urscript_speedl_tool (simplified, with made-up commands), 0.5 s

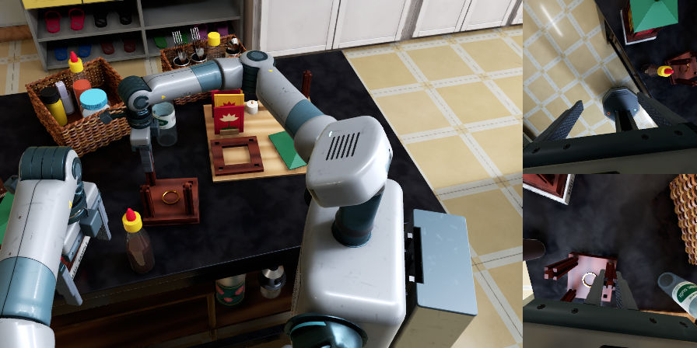R -281 1065 977, 0 100 1, -9 -1 100, 23. L -283 809 486, 0 100 0, 17 0 99, 128. Base. Camera 1188, 3 75 67, 100 -4 0

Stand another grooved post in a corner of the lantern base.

right: speedl(in_tool([0.001, -0.001, 0.005, 0.00, 0.00, 0.00]), a=5)
right: rq_move(255)
left: speedl(in_tool([0.001, 0.000, 0.000, 0.00, 0.00, 0.00]), a=5)
left: rq_move(0)
set_base([0.000, 0.000, 0.000])
